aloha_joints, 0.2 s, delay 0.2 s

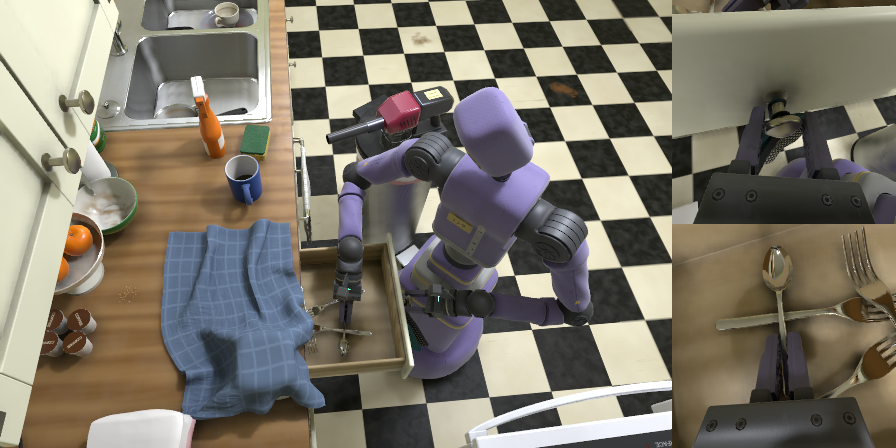R joints 16 46 -30 115 -140 45 4, 398 -124 18, 61 44 -66, 58 -81 0, 6. L joints 3 38 -44 130 -146 33 -14, 264 -24 31, 41 -80 -44, -89 -45 0, 32. Torso joints 259. Camera 740 97 1155, -41 -31 -86, -64 77 2
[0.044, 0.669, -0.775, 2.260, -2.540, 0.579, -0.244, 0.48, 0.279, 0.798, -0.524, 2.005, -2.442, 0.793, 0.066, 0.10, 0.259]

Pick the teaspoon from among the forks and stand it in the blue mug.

[0.045, 0.671, -0.776, 2.259, -2.536, 0.577, -0.245, 0.00, 0.363, 0.839, -0.468, 2.145, -2.380, 0.962, 0.145, 0.00, 0.259]
